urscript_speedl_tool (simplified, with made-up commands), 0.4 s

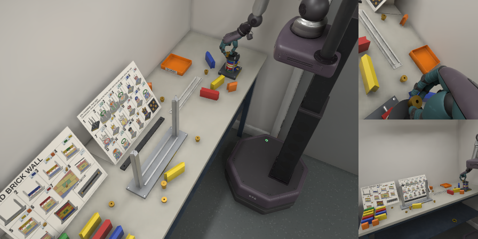R 282 1106 1446, 0 100 -1, -100 0 8, 17, tips 15 31 124, 24 61 125, 6 64 125, -10 40 62, -21 40 56. Base. Camera 1258, 0 76 65, 100 0 0

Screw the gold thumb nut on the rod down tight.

speedl(in_tool([-0.001, 0.003, 0.002, -0.01, -0.01, 1.64]), a=5)
rq_move(252)
set_thumb([0.004, 0.014, -0.005])
set_index([0.000, -0.003, -0.001])
set_middle([-0.002, -0.003, -0.001])
set_ring([0.000, 0.001, -0.008])
set_little([-0.002, 0.001, -0.007])
set_base([0.000, 0.000, 0.000])
